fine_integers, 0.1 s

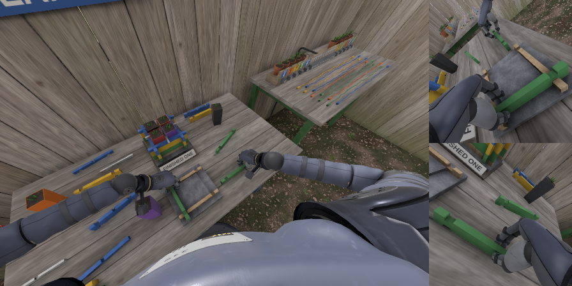R 399 -247 33, 0 0 -100, 94 35 0, 9, tips 15 34 124, 23 58 125, 6 58 125, -10 42 56, -22 42 51. L 367 113 48, -2 -3 -100, -31 95 -2, 14, tips 15 -31 125, 24 -60 125, 7 -59 126, -10 -43 56, -22 -41 51. Base. Camera 120 -19 700, 56 -15 -82, -26 -97 0
39925,-24688,3345,17850,25843,-25,897,1512,3389,12410,2346,5792,12529,624,5780,12530,-1008,4222,5611,-2200,4176,5099,36740,11347,4766,4949,-30798,437,1407,1518,-3085,12482,2378,-6039,12525,662,-5946,12556,-1033,-4289,5611,-2200,-4142,5134,0,0,0

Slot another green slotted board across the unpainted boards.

39838,-24665,5733,17511,26075,-26,0,1728,5021,11873,2192,4911,12220,529,5037,12174,-1049,4183,5668,-2139,4175,5147,37016,11893,6955,5093,-30854,495,2175,1528,-2746,12489,2379,-6350,12525,662,-6546,12556,-1033,-4089,5911,-2146,-4097,5175,-16,0,2
